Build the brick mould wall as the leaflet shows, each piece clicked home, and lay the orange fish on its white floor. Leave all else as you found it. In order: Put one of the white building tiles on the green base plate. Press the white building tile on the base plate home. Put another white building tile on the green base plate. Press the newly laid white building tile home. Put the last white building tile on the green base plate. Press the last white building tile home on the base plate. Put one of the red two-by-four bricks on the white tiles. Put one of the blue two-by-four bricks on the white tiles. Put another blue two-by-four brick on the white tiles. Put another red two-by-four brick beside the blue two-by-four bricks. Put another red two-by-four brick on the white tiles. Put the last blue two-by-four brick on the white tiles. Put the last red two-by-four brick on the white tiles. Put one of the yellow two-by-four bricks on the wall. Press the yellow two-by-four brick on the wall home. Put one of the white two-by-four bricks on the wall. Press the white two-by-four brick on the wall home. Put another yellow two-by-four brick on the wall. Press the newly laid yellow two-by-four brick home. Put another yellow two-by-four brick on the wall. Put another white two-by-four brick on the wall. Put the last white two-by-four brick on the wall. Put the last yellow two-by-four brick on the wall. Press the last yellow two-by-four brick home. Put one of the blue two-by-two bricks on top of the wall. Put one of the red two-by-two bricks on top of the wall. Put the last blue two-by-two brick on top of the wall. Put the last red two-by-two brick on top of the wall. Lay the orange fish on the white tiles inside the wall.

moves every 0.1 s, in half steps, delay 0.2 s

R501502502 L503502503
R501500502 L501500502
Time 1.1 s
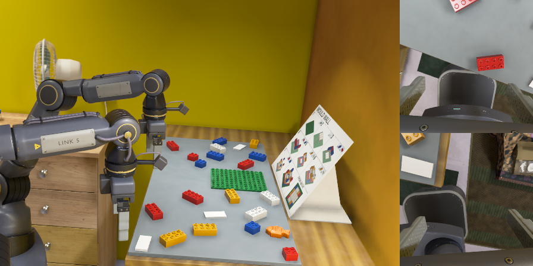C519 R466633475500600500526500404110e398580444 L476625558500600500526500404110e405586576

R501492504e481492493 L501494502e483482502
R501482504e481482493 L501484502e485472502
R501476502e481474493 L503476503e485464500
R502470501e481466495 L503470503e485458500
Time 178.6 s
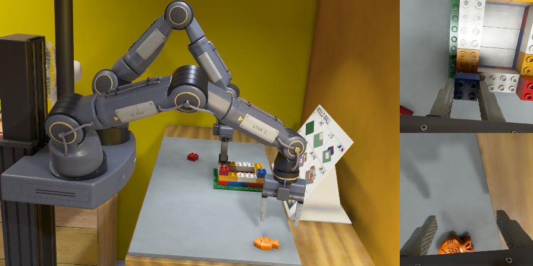C519 R568653527500600500598500479081e499560513 L533647625500600500498500400031e487526635

L498512499
L498516499
L498520499
L498518499500500500500
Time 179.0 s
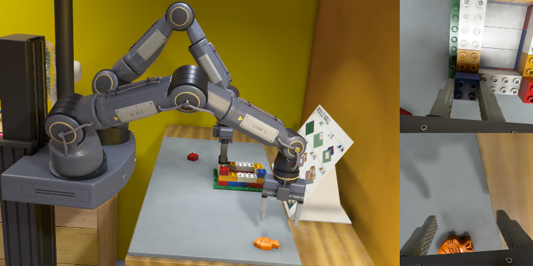C519 R568653527500600500598500479081e499560513 L533648625500600500498500400031e488527635

hold
hold
L498508499
L498502499500500500510
L498500499
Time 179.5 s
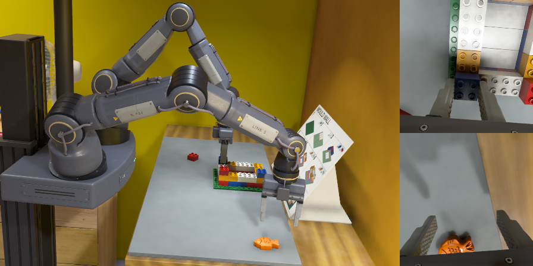C519 R568653527500600500598500479081e499560513 L533649625500600500498500400031e488528634

hold
hold
hold
hold
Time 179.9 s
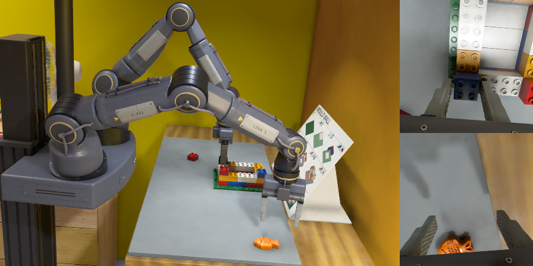C519 R568653527500600500598500479081e499560513 L533649625500600500498500400041e488527634

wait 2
L498480501
L495460505500502500507
L479452523500510500500
L463456544500520500500
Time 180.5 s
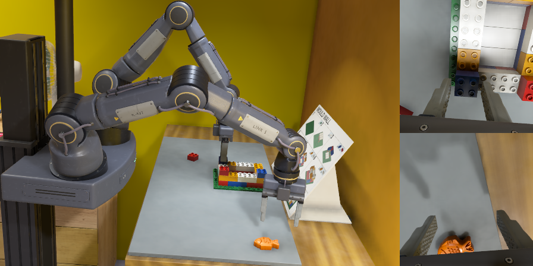C519 R568653527500600500598500479081e499560513 L533645625500600500498500400041e487526635

L448472561500528500500
L437488572500534500500
L433498577500536500500
L433502577500536500500
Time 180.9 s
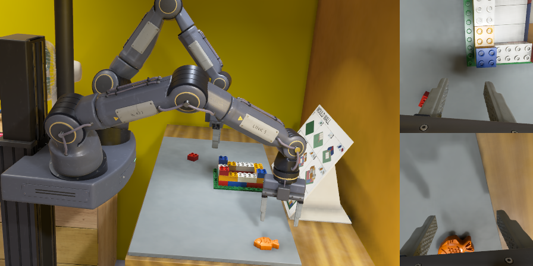C519 R568653527500600500598500479081e499560513 L524637635500600500481500402048e477520643

L437514572502534501500
L445528564502532501500
L463548544500522500500
L479564525500512500500
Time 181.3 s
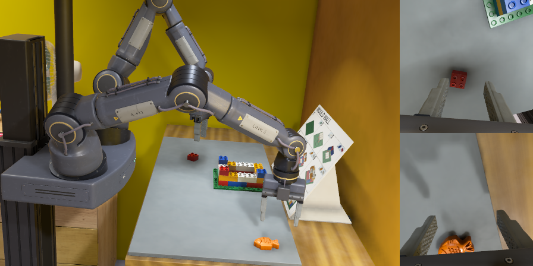C519 R568653527500600500598500479081e499560513 L511639652500600500455500410048e466516654

L492562508
L496548501
L496526499
hold
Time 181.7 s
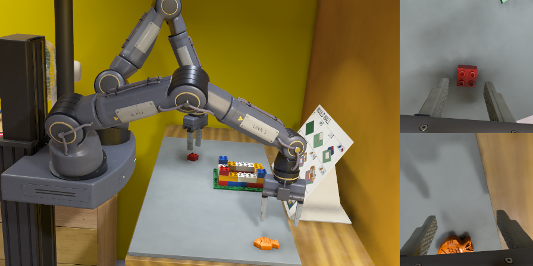C519 R568653527500600500598500479081e499560513 L507650657500600499448500415048e473521658

hold
hold
L498514499
L498526499
L498530499
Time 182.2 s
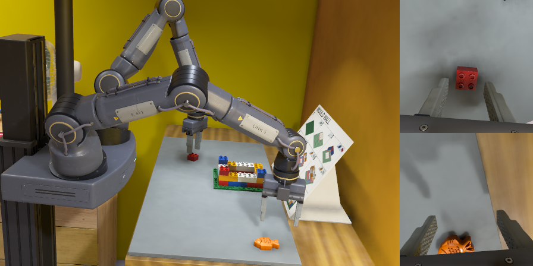C519 R568653527500600500598500479081e499560513 L506653657500600500448500414048e476523658

L500526500500500500470
L498518499
L498510499
hold
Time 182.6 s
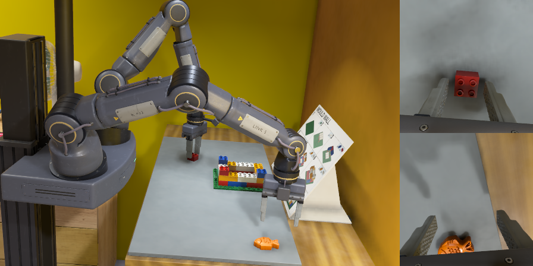C519 R568653527500600500598500479081e499560513 L506659657500600500448500414048e481527658

hold
hold
hold
hold
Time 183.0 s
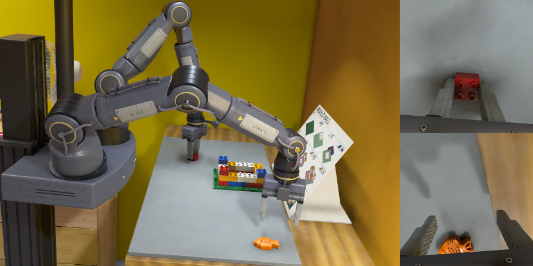C519 R568653527500600500598500479081e499560513 L506660657500600500448500414031e482528658

L501480498
L503458497
L515440490500496500500
L532436480500492500500e460466479
L556450468500486500500
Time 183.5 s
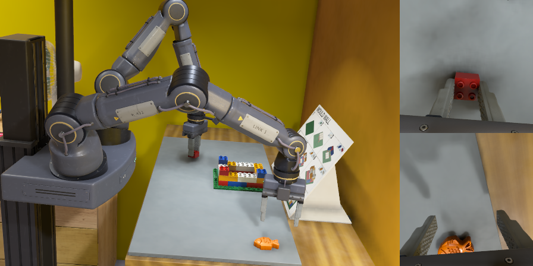C519 R568653527500600500598500479081e499560513 L507655656500600500448500414031e478524658

L576470456500480500500
L588488449500476500500
L593498449500476500500
R498500499 L593502447501476498500
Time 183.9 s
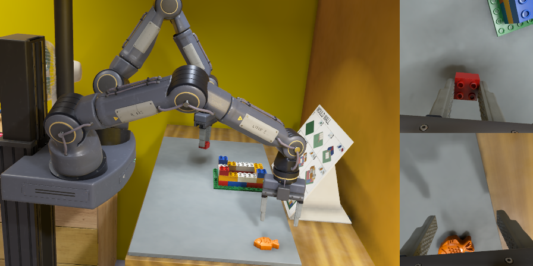C519 R568653527500600500598500479081e499560513 L519644650500600500458500409031e476521652

L593502449501474498500
L590500450501476498500
L590500450500476500500
L591502448498476499500
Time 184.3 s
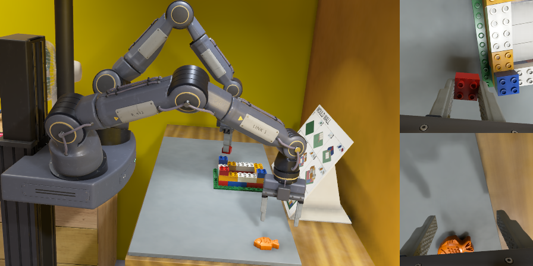C519 R568653527500600500598500479081e499560513 L540644638500600500476500403031e487528642

L583504452499478498500
L561508465501484498500
L539514478501490498500
L519510491
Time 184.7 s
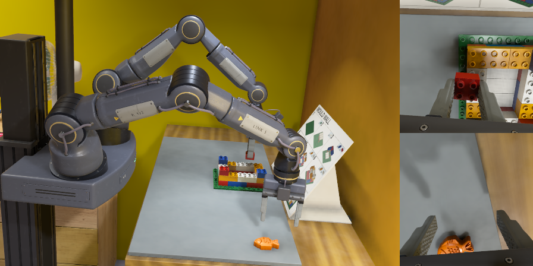C519 R568653527500600500598500479081e499560513 L560644628499600500494500400031e498538633

L505504497
hold
hold
L498506501500498500500
